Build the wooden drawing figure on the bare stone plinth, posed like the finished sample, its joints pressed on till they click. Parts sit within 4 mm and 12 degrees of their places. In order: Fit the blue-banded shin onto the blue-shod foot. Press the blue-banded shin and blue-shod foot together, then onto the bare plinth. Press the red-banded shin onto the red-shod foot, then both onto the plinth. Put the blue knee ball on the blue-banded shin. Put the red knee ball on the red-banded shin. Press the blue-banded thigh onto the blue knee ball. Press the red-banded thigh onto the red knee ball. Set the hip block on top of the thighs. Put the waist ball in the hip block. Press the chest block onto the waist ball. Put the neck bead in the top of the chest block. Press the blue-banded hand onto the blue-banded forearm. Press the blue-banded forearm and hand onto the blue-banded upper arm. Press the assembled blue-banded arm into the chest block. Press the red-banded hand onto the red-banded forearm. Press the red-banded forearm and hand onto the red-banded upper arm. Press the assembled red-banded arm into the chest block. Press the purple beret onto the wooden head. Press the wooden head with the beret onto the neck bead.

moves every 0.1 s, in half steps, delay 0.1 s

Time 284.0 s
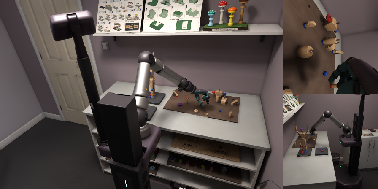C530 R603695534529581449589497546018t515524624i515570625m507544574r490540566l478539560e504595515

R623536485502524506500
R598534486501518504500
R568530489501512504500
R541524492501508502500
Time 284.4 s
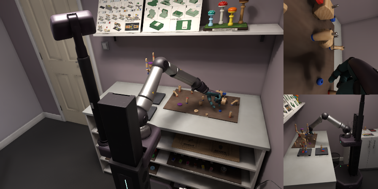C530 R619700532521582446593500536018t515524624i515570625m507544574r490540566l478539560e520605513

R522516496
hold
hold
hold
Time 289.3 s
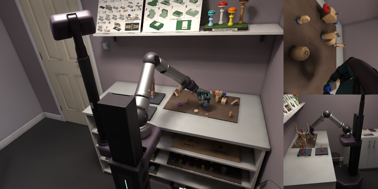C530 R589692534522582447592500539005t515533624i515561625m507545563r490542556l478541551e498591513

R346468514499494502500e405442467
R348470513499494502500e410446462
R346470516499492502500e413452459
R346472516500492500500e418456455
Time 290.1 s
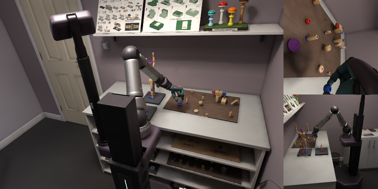C530 R545684538526582448589500546005t515533624i515561625m507545563r490542556l478541551e473577500

R347476520501490502500
R348476522501490502500
R348476522500490500500
R348478522500488500500
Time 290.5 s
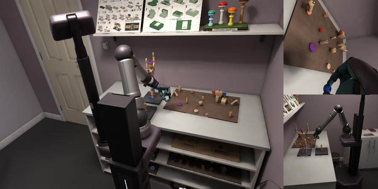C530 R522681542529582450586500551005t515533624i515561625m507545563r490542556l478541551e465573493

R348478522500488500500
R349480524500488500500
R354482522500488500500
R373486521500490500500
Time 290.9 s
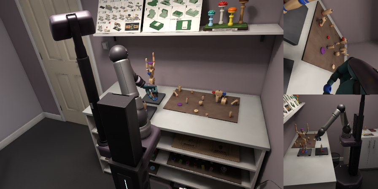C530 R499678545533582452583500556005t515533624i515561625m507545563r490542556l478541551e459572489

R396492514500492500500
R426500509501494502500
R451508504501496502500
hold
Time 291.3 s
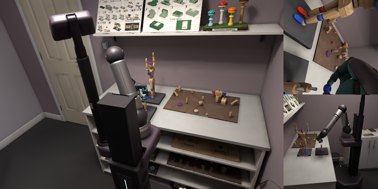C530 R485678547534582454581500559005t515533624i515561625m507545563r490542556l478541551e455573488

hold
hold
hold
hold
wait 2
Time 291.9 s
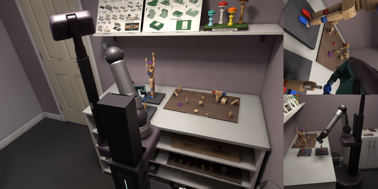C530 R484678547534582454580500560005t515533624i515561625m507545563r490542556l478541551e454573489

R503500497
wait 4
R499504498501500496500
R498510499502500493500
R499514498
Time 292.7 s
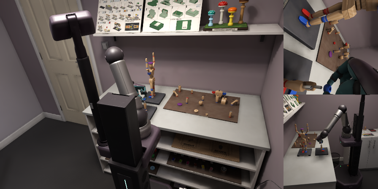C530 R484679547535582454580499560005t515533624i515561625m507545563r490542556l478541551e454574489

R501512496
R503512495501500498500
R503510495
R501506498
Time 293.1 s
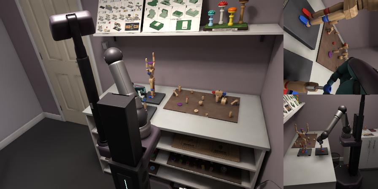C530 R484681547537581455580497560005t515533624i515561625m507545563r490542556l478541551e452575490

hold
hold
hold
R499504498
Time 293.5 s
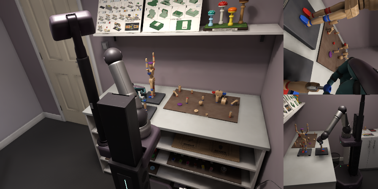C530 R484682547537581455580497560005t515533624i515561625m507545563r490542556l478541551e452575491

R499508498498500499500
R499514498
R499516498495500497500
R501518498
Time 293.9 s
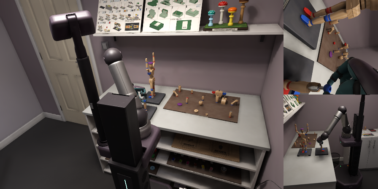C530 R484683547538580454580497560005t515533624i515561625m507545563r490542556l478541551e451576492

R501518498497500497500
R501514498
R501510498498500499500t501507498i501494498r500501500
R501506498t500502500i500498500r500501500
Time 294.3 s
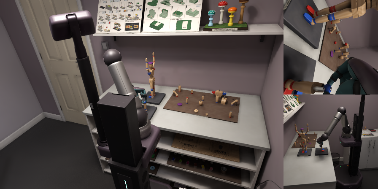C530 R484686547539579453580497560005t515533624i515561625m507545563r490542556l478541551e450578494

Rt500499500i500501500r500499500
Rt500497500i500503500r500499500
R501500498t500495500i500504500
Rt500496500
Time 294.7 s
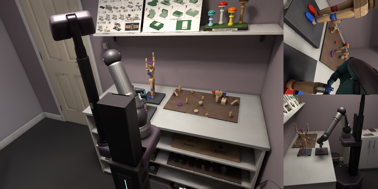C530 R484686547539579452580497560009t515530624i515564625m507545563r490542556l478541551e450578495

Rt500497500i500503500m500499504r500499502l500499502
Rt500498500m500499506r500499506l501498505
Rt500498500i500502500m500500506l500499504
Rm500500504
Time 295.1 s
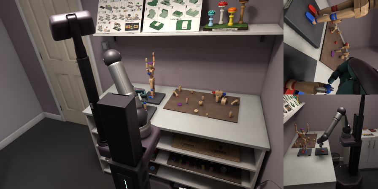C530 R484686547539579452580497560014t515527624i515567625m507544567r490541560l478540554e450578495

Rr500500502l500500502
Rm499500502r500500502
Rm499500502r500500502
Rm500500502r500500502l501500502
Rm500500502r500500502
R501496498m500500502
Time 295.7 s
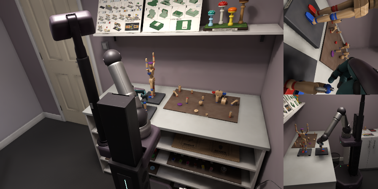C530 R484686547539579452580497560016t515525624i515569625m506544572r490541565l479539558e450578495

R503488495m500500502l500500501
R510476493502498499500
R526462488504494501500m500500501
R547452484507492502500
R579450485510488505500m500500501
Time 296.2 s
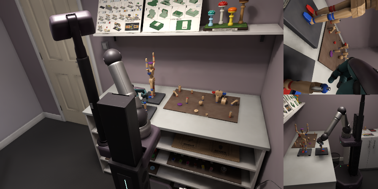C530 R486683547539579453579496561015t515525624i515569625m506544574r490541566l478539559e452575491

R611456488510484505500t500498500i499501500
R635472498512482507500
R646488509510482505500i500501500
R650502521510486505500
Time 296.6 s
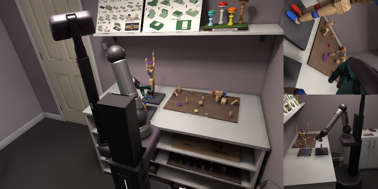C530 R502677546540583461575496567017t514524624i515569625m506544574r490541566l478539559e461570484

R650512529507488504500
R649518538506492505500
R646524545
R644528551
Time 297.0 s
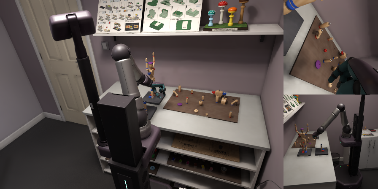C530 R524679552540585466571496571018t514524624i515570625m506544574r490541566l478539559e466572491

R642534556501498502500
R639536563500500500500
R637540568498502501500
R632544574496506499500
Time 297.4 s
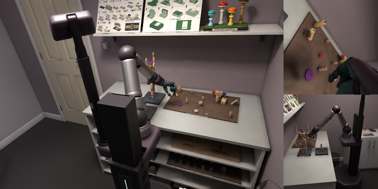C530 R545684561539585466570496571018t514524624i515570625m506544574r490541566l478539559e474580504

R627548577494508500500
R619554580493510498500e594596585
R609562581493512498500e592606579
R583564571493510498500e577606569
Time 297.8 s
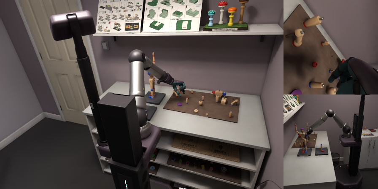C530 R564691573538584461573499568018t514524624i515570625m506544574r490541566l478539559e488593517

R559564560495508497500e556598556
R531554541498506499500
R512542528
R502526514
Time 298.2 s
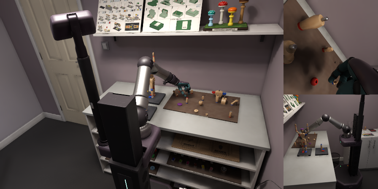C530 R573701583537582456577500564018t514524624i515570625m506544574r490541566l478539559e494605525

R500514506500500500500
hold
hold
hold
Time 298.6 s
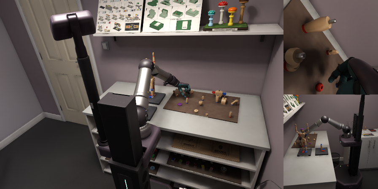C530 R573703584537582456577500564018t514524624i515570625m506544574r490541566l478539559e495607526

hold
R499510498
R500522500
R500530500
R502530499
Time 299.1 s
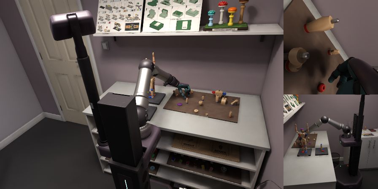C530 R573705584537582456577500564018t514524624i515570625m506544574r490541566l478539559e495609527

R502520499
R501512498
hold
hold
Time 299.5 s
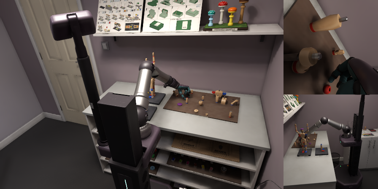C530 R573708584537582456577500564018t514524624i515570625m506544574r490541566l478539559e495611528

hold
hold
hold
R499500496
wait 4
Rt501504500i500496500
hold
Rt500504500i500495500
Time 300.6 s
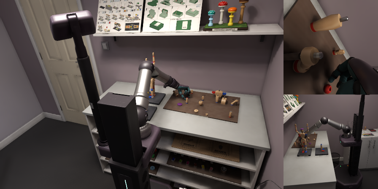C530 R572708584537582456577500564015t515526624i515569625m506544574r490541566l478539559e495611528

Rt500504500i500495500
Ri500495500
Rt500503500i500494500
Rt500503501i501493500
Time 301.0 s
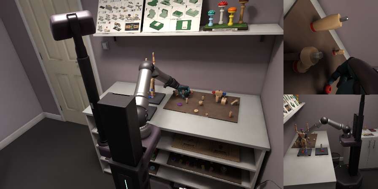C530 R573708584537582456577500564009t515530624i515565626m506544574r490541566l478539559e495611528

Rt500503500i501493499
Rt500504500i501492499
Rt501503499i501494499
R499500498t501508498i502491498m500500498r500500499l501500499
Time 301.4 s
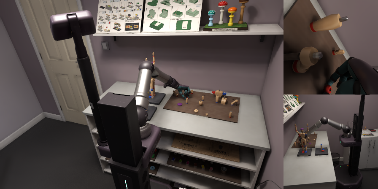C530 R573708584537582456577500564006t515531625i515562626m506544574r490541566l478539559e495611528

Rt501511497i502488496m500500497r500500497l501500497
Rt501510497m500500497
Rt501511497i502487496m500500497r500500497
Rm500500497r500500497l501501498
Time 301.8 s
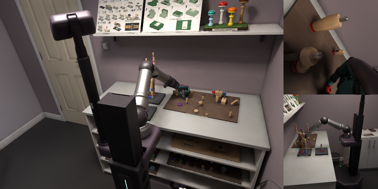C530 R573708584537582456577500564005t515532624i515560626m507544570r490541562l479540556e495611528

Rm500500497l501501498
Rm500500497r500500497l500500498
Ri502488496m500500497l500500498
Rm500500497r500501497l500500498
R499498498
R501490498m500500497r500501498l500501498
R498478494
